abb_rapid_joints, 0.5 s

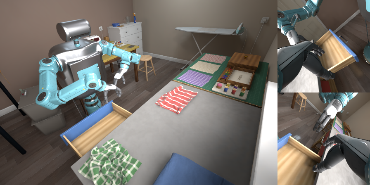R joints 79 32 -57 93 90 -78 -31, 523 -78 925, 0 2 -100, 9 100 2, 82, tips 15 -2 124, 21 95 126, 4 96 125. L joints 72 35 -53 113 85 -79 -17, 447 62 923, 0 -2 -100, -9 100 -2, 81, tips 15 1 124, 21 -95 125, 4 -95 125. Torso joints 223. Base. Camera 1137 -485 1461, -55 60 -58, 77 63 -7
T_ROB_R: MoveAbsJ [78.6,31.8,-56.9,93.4,90.4,-77.7,-30.7], vmax, fine, tool0;
T_ROB_R: g_MoveTo 82.2;
T_ROB_R: Set_thumb [15.0,-1.8,124.2];
T_ROB_R: Set_index [21.1,95.4,125.8];
T_ROB_R: Set_middle [3.7,95.5,125.2];
T_ROB_L: MoveAbsJ [71.6,35.2,-53.2,113.3,84.7,-79.0,-17.1], vmax, fine, tool0;
T_ROB_L: g_MoveTo 81.3;
T_ROB_L: Set_thumb [15.2,1.3,124.3];
T_ROB_L: Set_index [20.9,-95.3,125.5];
T_ROB_L: Set_middle [4.2,-94.7,125.2];
Set_torso [223.1];
Set_base [0.0,0.0,0.0];

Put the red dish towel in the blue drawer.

T_ROB_R: MoveAbsJ [78.6,31.9,-57.0,93.6,90.1,-77.5,-30.7], vmax, fine, tool0;
T_ROB_R: g_MoveTo 81.8;
T_ROB_R: Set_thumb [15.1,-1.8,124.3];
T_ROB_R: Set_index [21.0,95.5,125.8];
T_ROB_R: Set_middle [3.7,95.7,125.2];
T_ROB_L: MoveAbsJ [71.6,35.2,-53.2,113.3,84.8,-78.9,-17.2], vmax, fine, tool0;
T_ROB_L: g_MoveTo 80.9;
T_ROB_L: Set_thumb [14.9,1.2,124.3];
T_ROB_L: Set_index [21.0,-95.1,125.5];
T_ROB_L: Set_middle [4.2,-94.4,125.2];
Set_base [23.9,91.4,0.2];
